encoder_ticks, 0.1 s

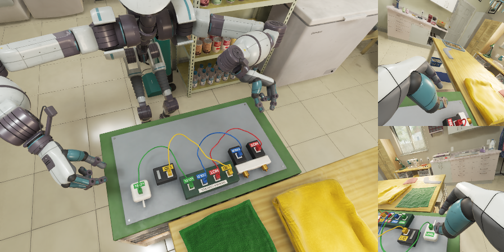R joints 151 75 -104 103 105 -43 46, 788 -339 206, 12 66 -74, 99 -12 6, 13, tips 22 34 154, 23 82 155, 9 54 93. L joints 122 64 -73 131 35 -109 156, 733 338 182, 80 -8 -59, -7 -100 3, 14, tips 21 -34 153, 23 -82 155, 8 -54 92. Torso joints 288. Base. Camera 1080 -190 840, -48 24 -85, 37 93 5
3768,2898,865,3221,3246,1560,2576,13,22,34,154,23,82,155,9,54,93,3435,2775,1217,3540,2451,803,3817,14,21,-34,153,23,-82,155,8,-54,92,288,0,0,2048

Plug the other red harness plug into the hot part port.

3768,2897,865,3221,3245,1559,2576,13,22,34,154,23,82,155,8,54,93,3446,2798,1238,3545,2472,806,3794,13,21,-34,153,23,-83,155,8,-54,92,288,0,0,2048
